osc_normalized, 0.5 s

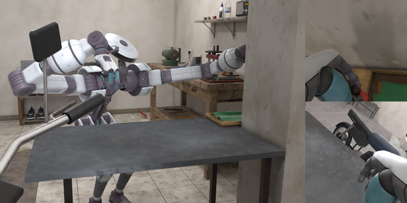R 673 -365 1036, 0 -1 -100, 98 -18 0, 36, tips 23 19 141, 23 97 142, 9 54 93. L 912 474 971, -1 -1 -100, -96 -28 1, 13, tips 22 -38 153, 30 -76 155, 6 -66 154. Base. Camera 1997 -1156 1297, -77 60 -20, 62 79 0

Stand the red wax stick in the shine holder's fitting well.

[0.000, 0.000, 0.000, 0.000, 0.000, 0.000, 0.40, 0.000, 0.000, 0.000, 0.000, 0.000, 0.000, 0.000, 0.000, 0.000, 0.161, 0.506, -0.219, -0.001, -0.001, 0.043, 1.00, 0.000, 0.000, 0.000, 0.000, 0.000, 0.000, 0.000, 0.000, 0.000, 0.000, 0.000, 0.000]
